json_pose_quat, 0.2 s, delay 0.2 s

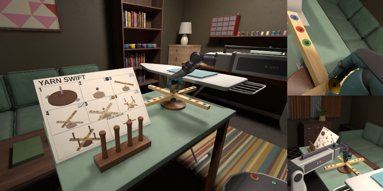R 638 234 102, -1 0 -100, 85 52 0, 21, tips 14 30 121, 24 65 123, 7 66 123, -8 29 71, -17 30 62. Base. Camera 68 926 400, 73 -58 -36, -62 -79 0
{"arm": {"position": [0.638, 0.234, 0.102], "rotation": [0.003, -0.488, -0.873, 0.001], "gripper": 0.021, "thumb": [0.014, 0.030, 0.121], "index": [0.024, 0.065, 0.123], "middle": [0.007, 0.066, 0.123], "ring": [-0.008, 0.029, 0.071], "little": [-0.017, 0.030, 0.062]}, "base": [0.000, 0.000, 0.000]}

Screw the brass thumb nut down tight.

{"arm": {"position": [0.637, 0.235, 0.101], "rotation": [0.000, -0.820, -0.572, 0.004], "gripper": 0.006, "thumb": [0.017, 0.046, 0.116], "index": [0.022, 0.056, 0.121], "middle": [0.006, 0.055, 0.119], "ring": [-0.008, 0.028, 0.065], "little": [-0.016, 0.030, 0.059]}}
